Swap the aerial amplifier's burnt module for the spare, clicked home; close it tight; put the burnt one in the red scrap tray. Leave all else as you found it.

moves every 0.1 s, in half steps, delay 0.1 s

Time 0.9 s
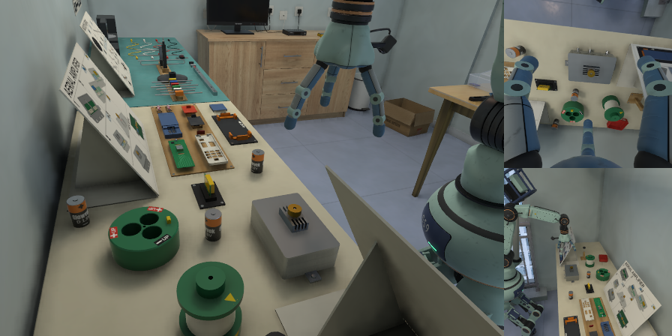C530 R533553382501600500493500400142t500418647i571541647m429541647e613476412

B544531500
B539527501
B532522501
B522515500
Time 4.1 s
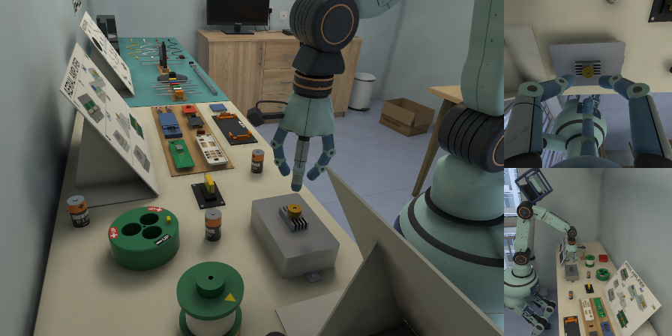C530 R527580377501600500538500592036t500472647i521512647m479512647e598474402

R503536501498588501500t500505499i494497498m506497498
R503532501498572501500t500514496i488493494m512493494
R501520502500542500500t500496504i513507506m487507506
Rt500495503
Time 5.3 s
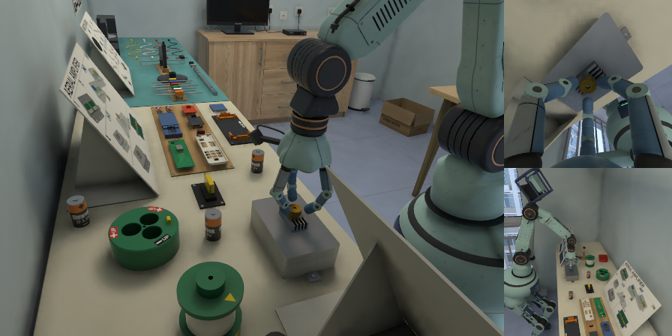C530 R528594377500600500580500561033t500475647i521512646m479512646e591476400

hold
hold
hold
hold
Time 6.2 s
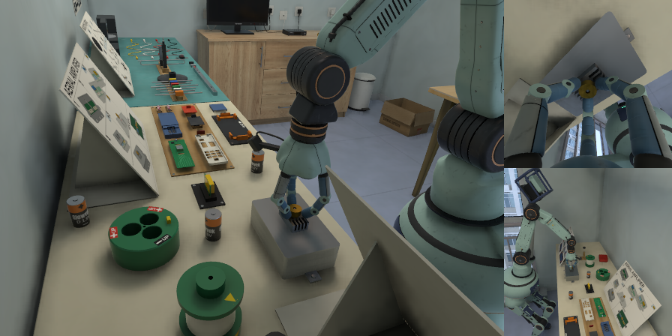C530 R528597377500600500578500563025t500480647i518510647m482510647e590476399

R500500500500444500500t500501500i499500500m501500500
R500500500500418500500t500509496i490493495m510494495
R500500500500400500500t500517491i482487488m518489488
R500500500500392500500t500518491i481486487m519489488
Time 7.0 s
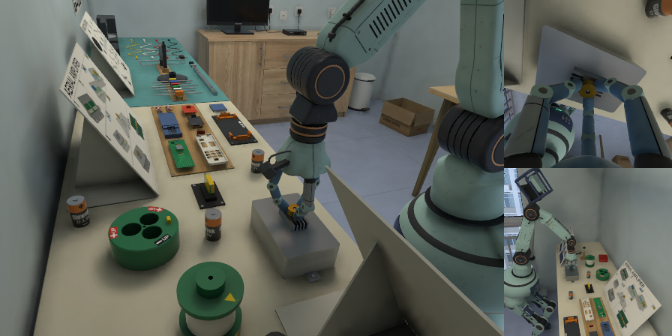C530 R528597377499600500457500590020t500482646i515511646m486509646e590476399

R500498500502392499500t500521489m522485485
R500498500500390500500
R502498499500392500500
R502498499500392500500
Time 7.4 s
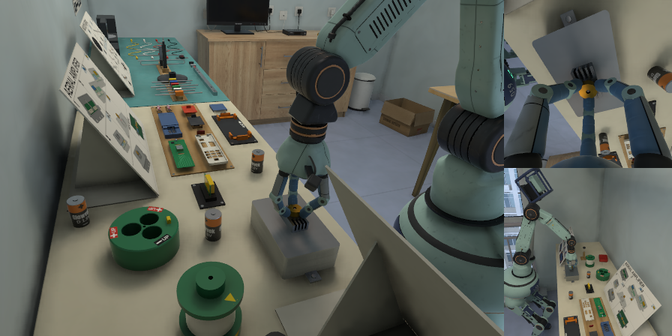C530 R528597377500600500404500529019t500483646i515511646m486510645e589476399

R502498499500390500500
R502498499501392502500i478481483
R502498499503392501500
R502498499502392499500
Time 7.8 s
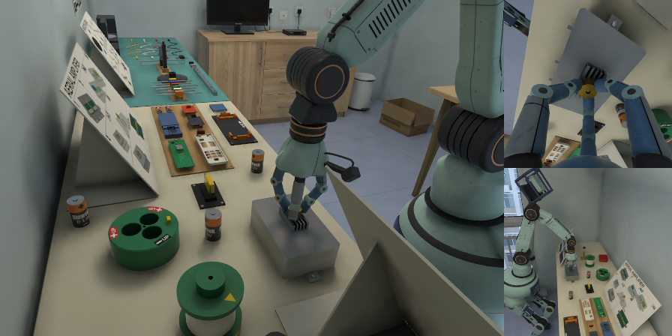C530 R528597377500600500414500449019t500483646i515511646m486510646e589476399

R503498501500392500500
R503498501500392500500
R503498501503392501500
R503498501501390502500
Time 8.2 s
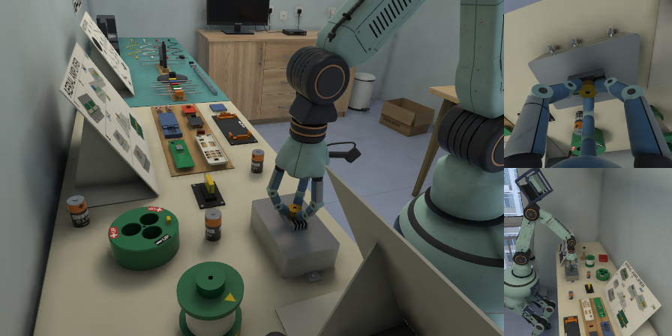C530 R528597377500600500479500402019t500482646i515510646m486509646e589476399

R503498501500390500500i479480483m522484485
R501498502502392499500
R501498502502392499500
R501498502500390500500
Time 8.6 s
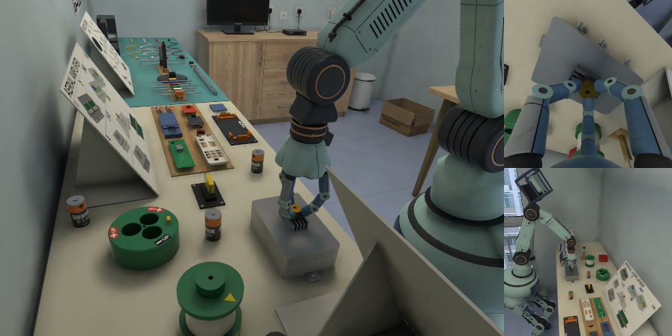C530 R528597377500600500558500419019t500482646i515510646m486509646e589476399

R501498502500390500500
R501498502501390502500
R501498502501400502500
R501498502500438500500
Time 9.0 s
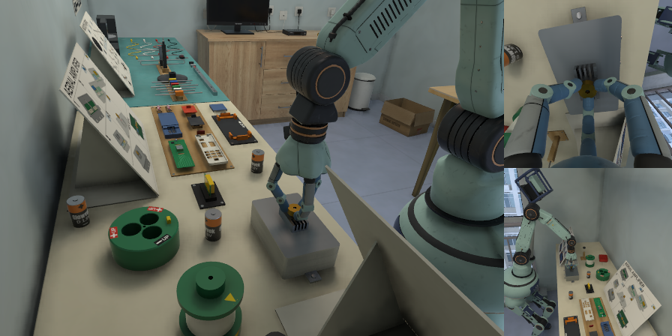C530 R528597377500600500599500488019t500482646i515509646m486509646e590476399

hold
hold
R500498500500500500500
Rt500517492i482487489m516488490
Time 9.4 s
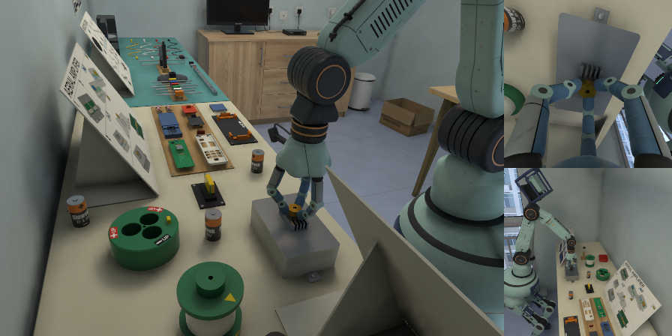C530 R528597377500600500600500506019t500482647i515509646m486509645e590476399

R498498501500502500500t500506498i494495497m505496497
R498498501500506500500t500499500i501500500m499500500
R500500500500510500500t500497500i503501500m497501500
R501500502500518500500t500495500i504502500m496502500
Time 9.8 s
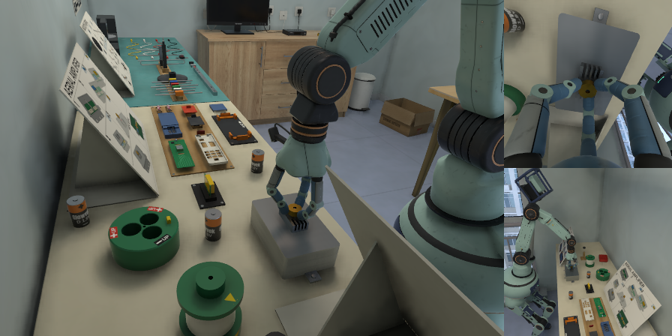C530 R528596377500600500600500503023t500480647i517510646m485510646e590476399

R500500500500554500500
R500500500500592500500i502501500
R500500500499610498500
R500500500499612498500i501500500m498500500
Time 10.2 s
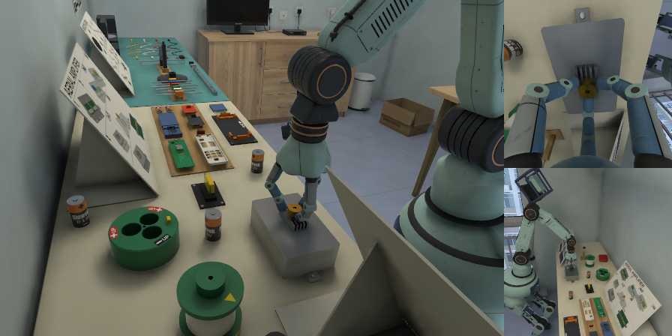C530 R528596377500600500589500455030t500476647i520512646m481512646e590476399

R500502500500616500500i501501500
R500500500500614500500
R500500500500612500500
R500500500498614501500i501500500m499501500
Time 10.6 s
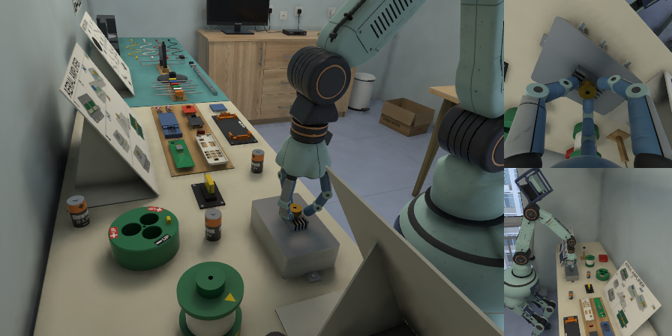C530 R528596377500600500522500403032t500476647i521512646m480512646e589476399

R500500500497612499500
R500500500499614498500
R500500500500614500500
R500500500500614500500
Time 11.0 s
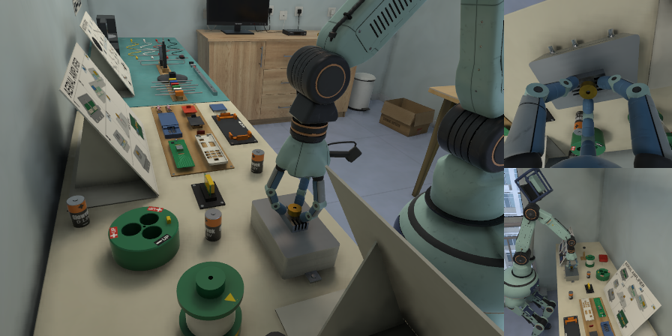C530 R528597377500600500441500419033t500476647i521512646m479513646e590476399

R500500500497612499500
R500500500498614501500
R500500500500614500500
R500500500499614498500
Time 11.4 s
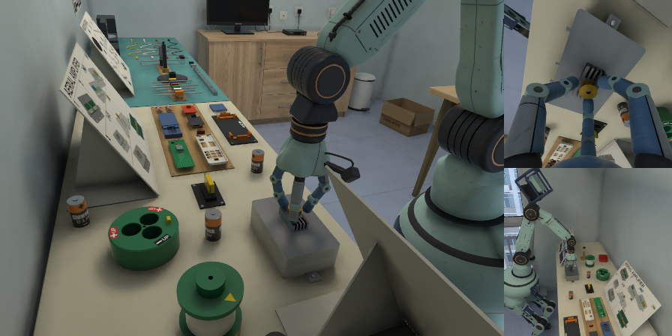C530 R528596377500600500400500493033t500476647i521512646m479513646e590476399

R500500500499614498500
R500500500500614500500
R500500500500614500500
R500500500498614501500
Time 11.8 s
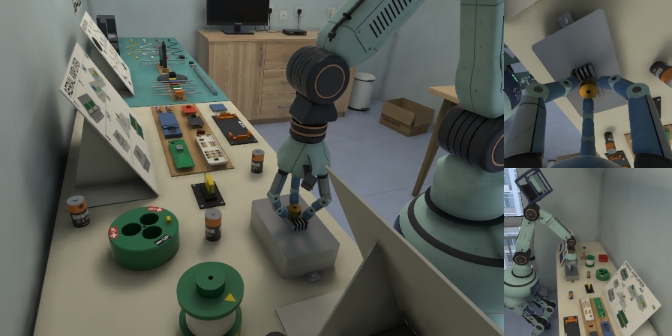C530 R528596377500600500423500563033t500476647i521512646m479513646e589476399

R500500500498612501500
R500500500500614500500
R500500500500612500500
R500500500500612500500
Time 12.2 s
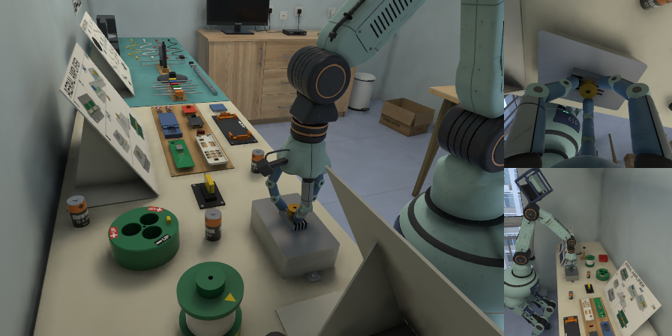C530 R528597377500600500509500600033t500476647i521512646m479513646e590476399

R500500500500614500500
R500500500500606500500
R500500500500564500500
R500500500500522500500
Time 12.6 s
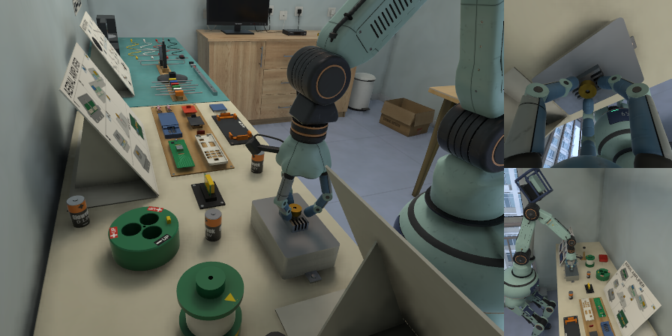C530 R528596377500600500577500564033t500476647i521512646m479513646e590476399

hold
hold
R500500500500496500500t500506499i496498500m503498500
R500500500500494500500
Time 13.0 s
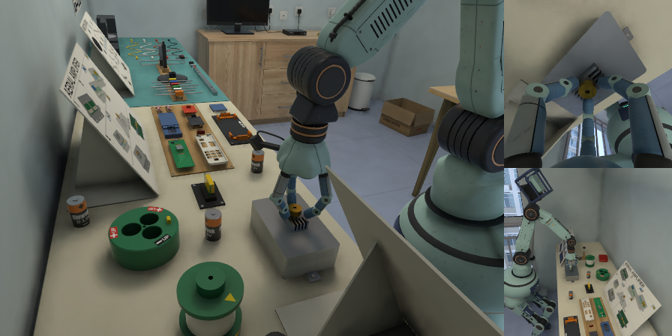C530 R528597377500600500580500561033t500476647i521512646m479513646e589476399

R500500500500494500500
R500500500500490500500t500499500i496498500m503498500
R500500500500468500500t500499500i496498500m503498500
R500500500500442500500i496498500m503498500
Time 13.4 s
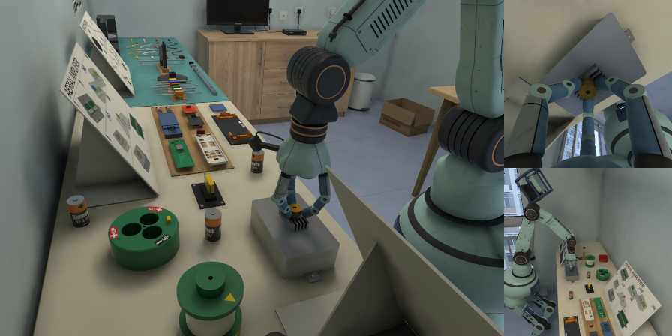C530 R528597377500600500574500567025t500480647i517510647m482511646e589476399

R500500500500418500500i501500500m504498500
R500500500500400500500m504498500
R500500500500392500500t500505498i494494496m505497497
R500500500500392500500t500513494i482489490m515492491
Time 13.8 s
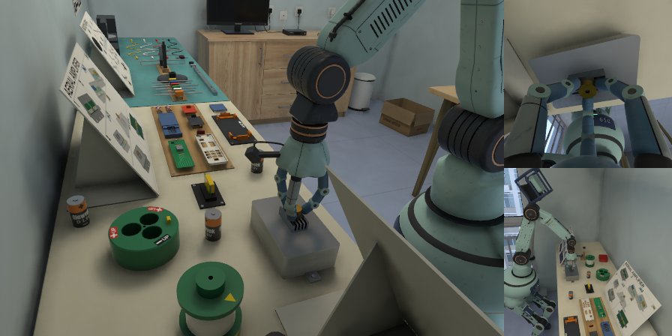C530 R528596377500600500517500598024t500479647i517511647m484508647e590476399

R500500500500390500500t500520490i474484484m524488484
R500498500500390500500t500520490i473484482m526488483
R500498500500392500500
R500498500501392502500t500518491
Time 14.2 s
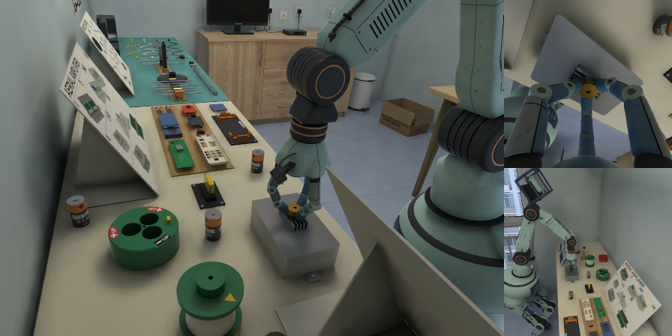C530 R528597377500600500439500579019t500483645i515511646m484506646e589476399

R500498500501390502500i475482483
R500498500500390500500i475482482
R500498500502392499500
R500498500502390499500
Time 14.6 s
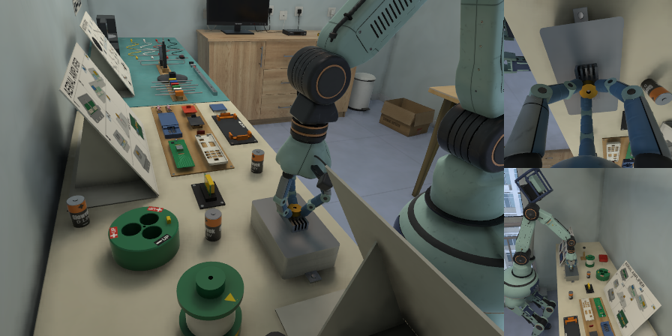C530 R528597377500600500400500508019t500483645i515511646m484506646e589476399

R502498499500390500500m526490484
R502498499500392500500
R502498499501392502500
R502498499503390501500i475481482m527491484
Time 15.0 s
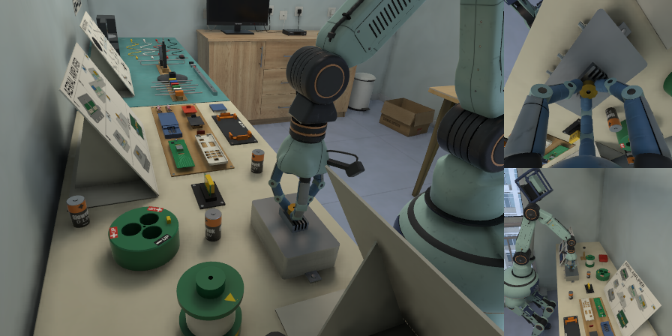C530 R528597377500600500427500432019t500483645i515511646m484506646e590476399

R502498499502390499500
R502498499500390500500
R502498499500392500500
R503498501503392501500
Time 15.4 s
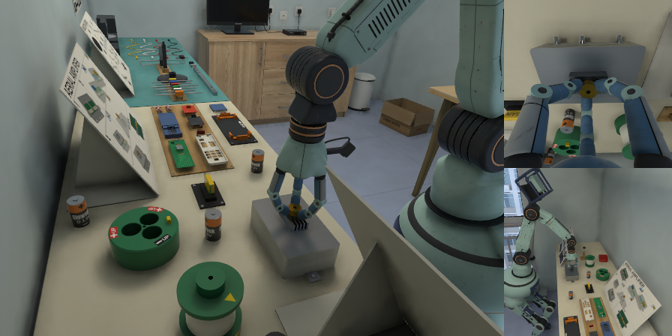C530 R528597377500600500502500400019t500483645i515510646m484506646e589476399

R503498501503390501500
R503498501500392500500
R503498501500390500500m528492484
R503498501500390500500
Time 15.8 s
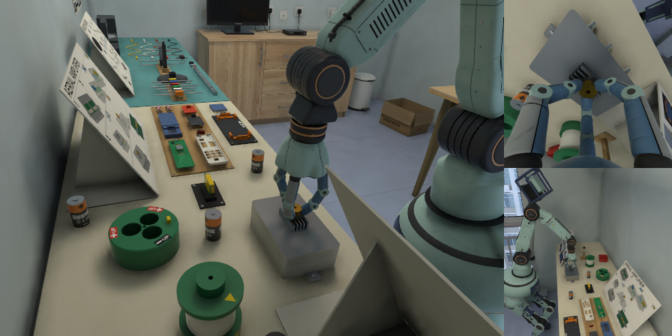C530 R528596377500600500575500434019t500483645i515510646m484506646e589476399

R503498501500392500500
R501498502501398502500
R502498504501438502500
R501498502500480500500
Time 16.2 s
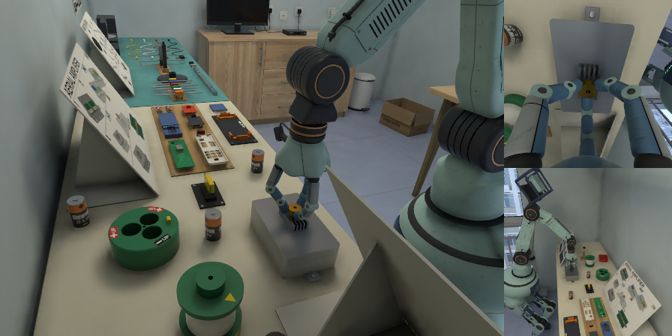C530 R528596377500600500600500504019t500483646i515510646m485507646e590476399

R501498502
R501498502500500500500
Rt500514493i480486487m520492488
R501498502500502500500t500505498i493495497m508498497
R501498502500506500500t500499500i501500500m499501500
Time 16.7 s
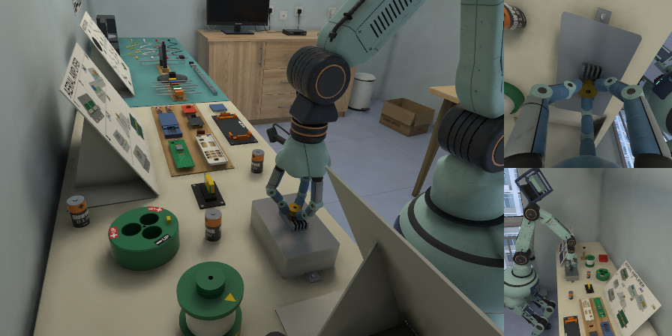C530 R528596377500600500600500508019t500482646i515510646m484507646e590476399

R501498502500510500500t500497500i503502500m498502500
R501500502500520500500t500496500i504502500m497502500
R501500502500556500500
R500500500500594500500m498501500
